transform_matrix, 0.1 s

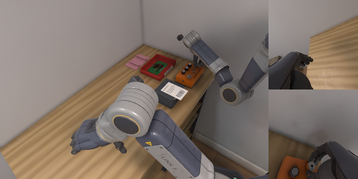R 284 -519 75, 0 0 -100, -66 -75 0, 20, tips 16 30 124, 24 64 125, 5 65 125, -10 42 56, -22 41 51. L 554 154 276, 0 0 -100, -100 0 0, 96, tips 15 12 123, 21 -106 124, 4 -106 125, -13 -107 122, -28 -104 102. Base. Camera 377 324 697, 25 -66 -71, -96 -27 -9
right matrix: 0.748 -0.664 -0.003 0.284 -0.664 -0.748 0.002 -0.519 -0.004 0.001 -1.000 0.075; gripper: 0.020; thumb: 0.016 0.030 0.124; index: 0.024 0.064 0.125; middle: 0.005 0.065 0.125; ring: -0.010 0.042 0.056; little: -0.022 0.041 0.051
left matrix: 0.000 -1.000 -0.003 0.554 -1.000 0.000 0.001 0.154 -0.001 0.003 -1.000 0.276; gripper: 0.096; thumb: 0.015 0.012 0.123; index: 0.021 -0.106 0.124; middle: 0.004 -0.106 0.125; ring: -0.013 -0.107 0.122; little: -0.028 -0.104 0.102
base: 0.000 0.000 0.000

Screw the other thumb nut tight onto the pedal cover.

right matrix: 0.961 -0.277 -0.005 0.283 -0.277 -0.961 0.001 -0.519 -0.005 0.000 -1.000 0.074; gripper: 0.023; thumb: 0.015 0.029 0.124; index: 0.024 0.066 0.125; middle: 0.006 0.067 0.125
left matrix: 0.000 -1.000 -0.001 0.553 -1.000 0.000 0.000 0.154 0.000 0.001 -1.000 0.277
